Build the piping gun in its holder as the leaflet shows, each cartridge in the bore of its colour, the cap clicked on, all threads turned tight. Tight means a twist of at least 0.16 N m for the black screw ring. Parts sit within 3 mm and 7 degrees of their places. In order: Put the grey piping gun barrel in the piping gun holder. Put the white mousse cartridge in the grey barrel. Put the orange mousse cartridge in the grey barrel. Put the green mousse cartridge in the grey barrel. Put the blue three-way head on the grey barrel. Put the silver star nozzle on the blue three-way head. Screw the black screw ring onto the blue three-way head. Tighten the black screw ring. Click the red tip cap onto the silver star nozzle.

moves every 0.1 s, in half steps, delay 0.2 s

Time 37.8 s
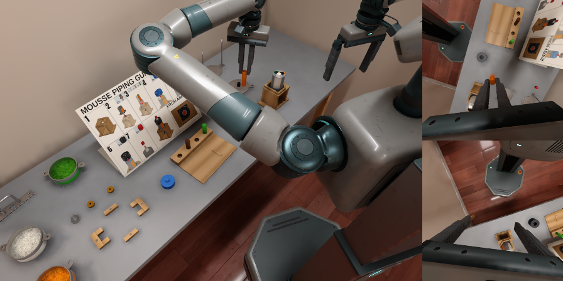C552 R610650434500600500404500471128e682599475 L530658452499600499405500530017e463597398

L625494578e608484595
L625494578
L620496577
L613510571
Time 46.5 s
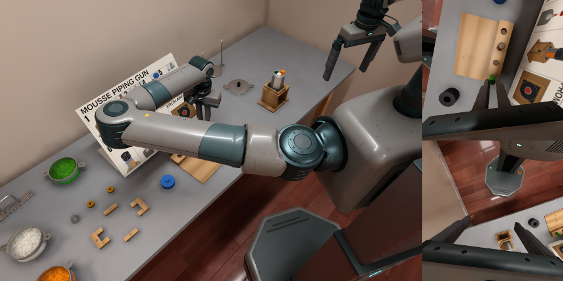C552 R610650434500600500404500471128e682599475 L489703429500600499405500530017e442624360

L555392534500480500500e520444560
L579408552500470500500e532444593
L601430566500462500500e543444615
L613448574500456500500
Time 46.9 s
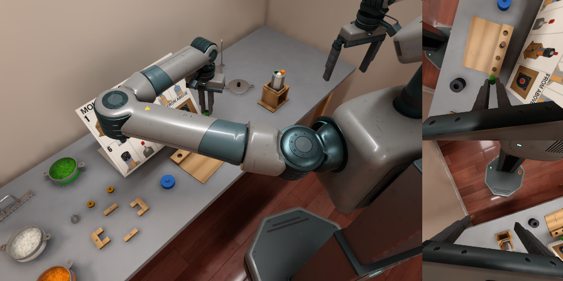C552 R610650434500600500404500471128e682599475 L494687432500600500403500524017e443617363

L619456576500454500500
L619458576500454500500
L620460574501454498500
L619460576503454500500e584454615
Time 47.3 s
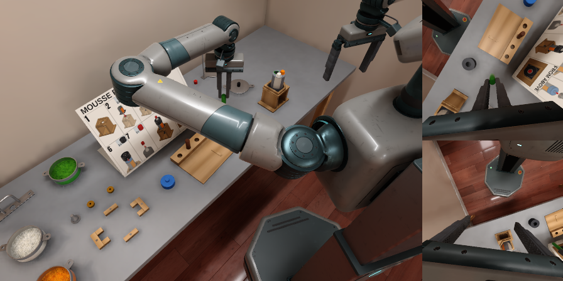C552 R610650434500600500404500472128e682599475 L511679444499600499400499500017e450609382

L620460577503452500500
L619460579502452501500
L620460577500452500500
L620462577501454498500
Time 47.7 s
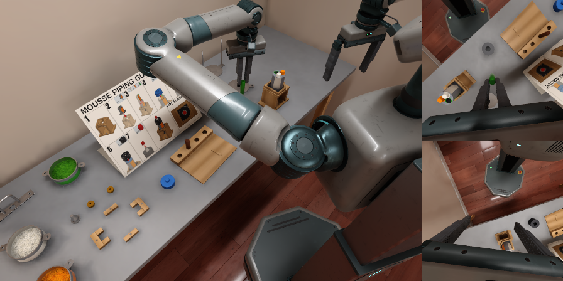C552 R610650434500600500404500471128e682599475 L529672457499600499403499474017e463601400

L619460576503454500500e608466585
L617462575503454500500e612466578
L614462572503456500500e615466571
L597478561503462500500e599484559
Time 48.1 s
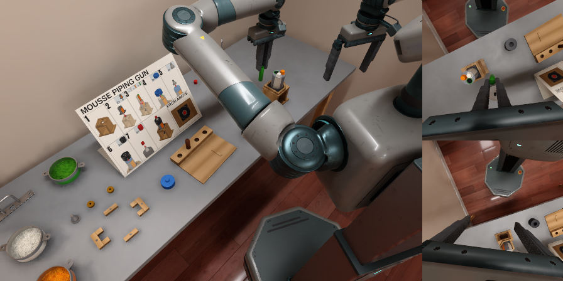C552 R610650434500600500404500471128e682599475 L551666471499600499415499447017e484594419

L570502544503474500500e570502544
L539518524501484498500e539512529
hold
hold
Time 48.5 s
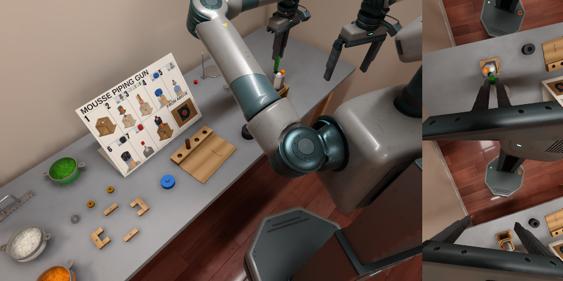C552 R611650434500600500404500471128e682599475 L563664479499600499425499434017e496591426

hold
hold
hold
hold
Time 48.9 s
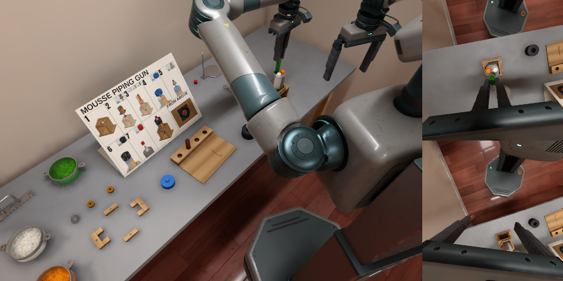C552 R610650434500600500404500471128e682599475 L564666480500600499426500432017e498592427

hold
L497500497
hold
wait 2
L499504494500500503500
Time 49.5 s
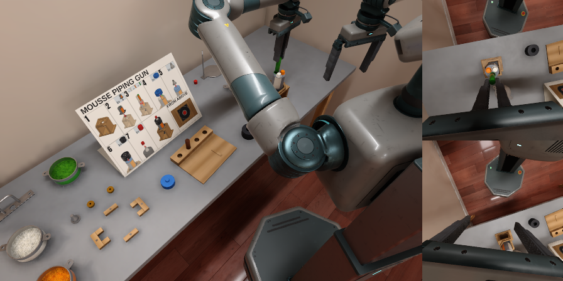C552 R610650434500600500404500471128e682599475 L564666480500600499426500432017e498593427

L499512494
L499524494
L501536496499500502500
L500552497
L500562497
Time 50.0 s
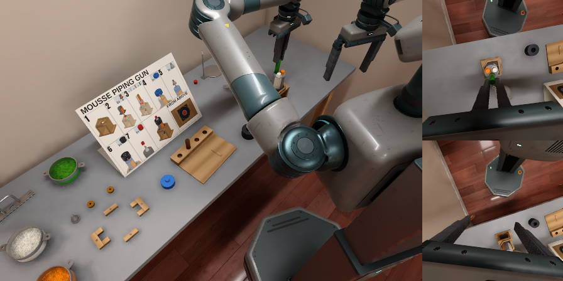C552 R610650434500600500404500471128e682599475 L564668480499600499426499432017e498593428

L500560497
L500550497
L500532497
hold
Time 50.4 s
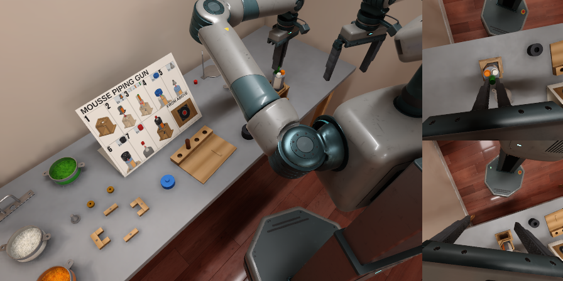C552 R610650434500600500404500471128e682599475 L564677480498600499426498432017e498598430

hold
hold
L500500497500500500510
hold
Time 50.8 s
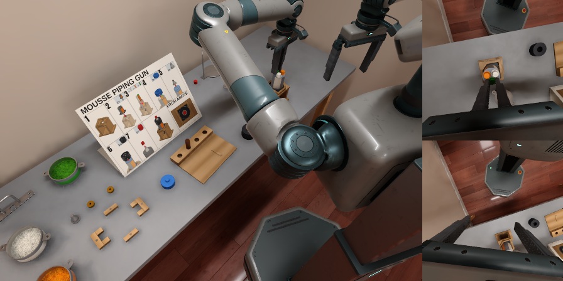C552 R610650434500600500404500471128e682599475 L564681480498600499426498432017e497601430

hold
hold
L500494497
L500478497
L495458493500500500503
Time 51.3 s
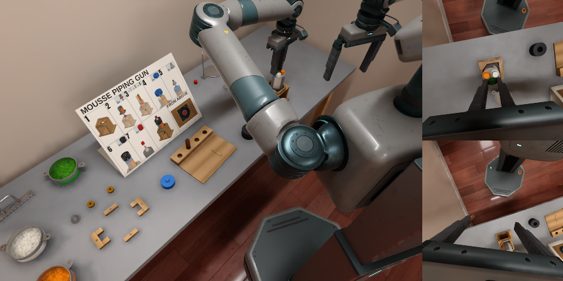C552 R610650434500600500404500471128e682599475 L564681480498600499426498432027e497601430

L476446475500502500500e476470475
L454448452500504500503e452468458
L430470428500506500500e423480443
L414496412500508500504e405500433
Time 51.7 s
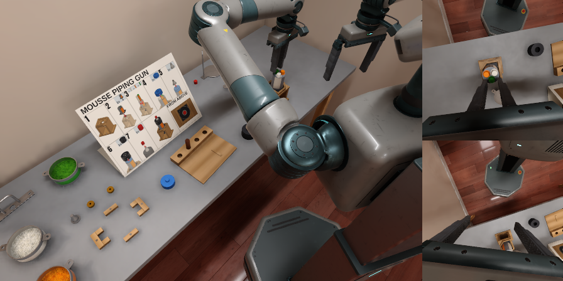C552 R610650434500600500404500471128e682599475 L563676479498600499426498433030e496598429

L403518403498508499500e398510425
L400528401498508499504
L401530399498508499500
L403530398500510500503
